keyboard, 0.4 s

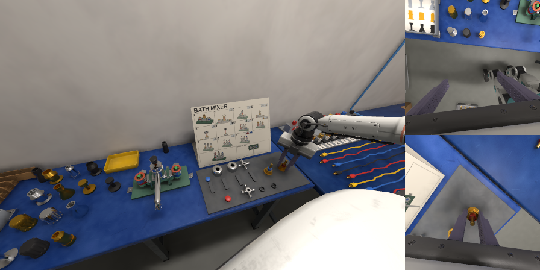R 391 534 404, 0 100 0, 72 0 -69, 27. L -436 260 -48, 0 100 0, 87 0 50, 128. Base. Head -30 40. Camera 571, 0 64 77, 100 0 0

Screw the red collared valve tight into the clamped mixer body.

R> a6 r52 s1 x6
